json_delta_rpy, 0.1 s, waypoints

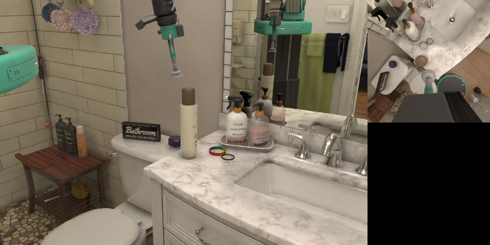R 548 311 321, 15 6 -99, 0 -100 -6, 40. Camera 453 -820 547, 10 94 -33, 99 -11 -1

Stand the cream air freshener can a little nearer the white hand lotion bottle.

{"arm": {"position": {"x": -1.1, "y": 0.2, "z": 0.1}, "rotation": {"roll": 0.0, "pitch": -0.1, "yaw": 0.0}}}
